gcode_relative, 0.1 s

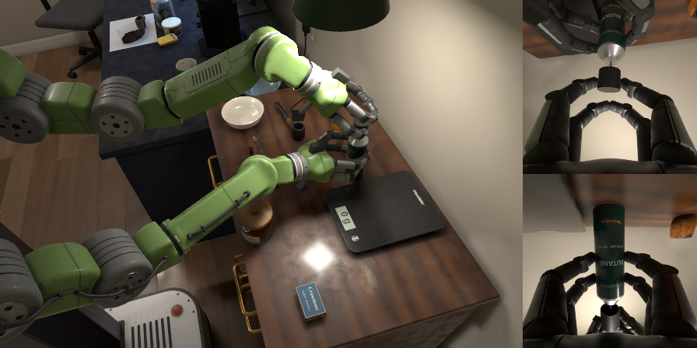R 741 66 87, 94 20 -26, -21 98 0, 36, tips 18 -26 146, 18 26 146, -18 26 146, -18 -26 146. L 754 63 189, 73 -19 -66, 24 97 0, 27, tips 18 20 146, 18 -23 147, -18 -5 141, -18 5 141. Camera 439 -445 722, 10 63 -77, 96 -25 -8

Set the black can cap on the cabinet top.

T1 G91 G1 X0.0 Y0.0 Z0.0 A0.0 B0.0 C0.0 S21.5
T2 G91 G1 X0.3 Y0.3 Z5.8 A0.0 B0.0 C0.0 S12.9
